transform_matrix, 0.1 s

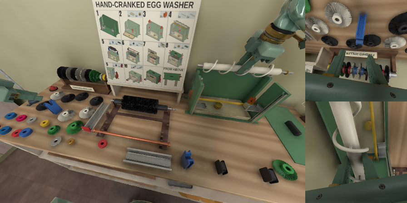R 666 -270 253, 27 11 -96, -96 0 -28, 25. L 445 620 135, 60 -22 -77, 34 94 0, 45. Base. Head 11 45. Camera 200 15 455, 69 13 -71, 19 -98 0
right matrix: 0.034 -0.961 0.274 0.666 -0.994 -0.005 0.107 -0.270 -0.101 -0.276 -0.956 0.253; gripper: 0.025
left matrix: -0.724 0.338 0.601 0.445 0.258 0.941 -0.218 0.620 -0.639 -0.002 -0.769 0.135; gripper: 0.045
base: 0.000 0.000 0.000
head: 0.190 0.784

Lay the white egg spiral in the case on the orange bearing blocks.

right matrix: 0.032 -0.959 0.283 0.679 -0.995 -0.003 0.104 -0.279 -0.099 -0.285 -0.954 0.236; gripper: 0.000
left matrix: -0.724 0.338 0.602 0.444 0.258 0.941 -0.218 0.620 -0.640 -0.002 -0.768 0.135
